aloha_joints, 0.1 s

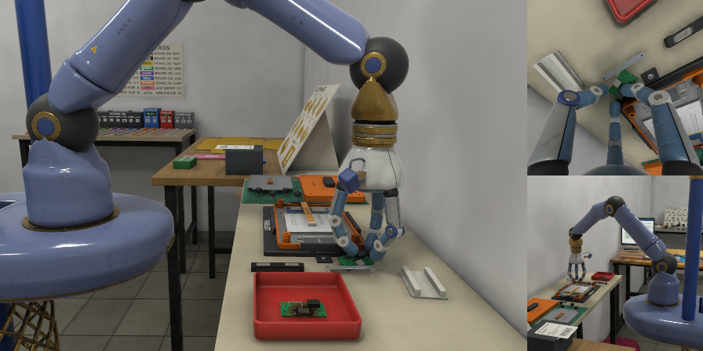R joints 4 38 -20 88 15 56 -145, 556 -152 828, 1 0 -100, -45 89 0, 22, tips 0 -19 147, 17 9 147, -17 9 147. Torso joints 425. Base. Camera 398 -673 1047, 1 98 -22, 100 -1 1
[0.062, 0.663, -0.344, 1.539, 0.255, 0.975, -2.524, 0.16, 0.000, -0.019, 0.147, 0.017, 0.009, 0.147, -0.017, 0.009, 0.147, 0.425, 0.000, 0.000, 0.000]

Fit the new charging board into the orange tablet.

[0.064, 0.670, -0.340, 1.543, 0.257, 0.965, -2.525, 0.16, 0.000, -0.019, 0.147, 0.017, 0.010, 0.147, -0.017, 0.009, 0.147, 0.425, 0.000, 0.000, 0.000]
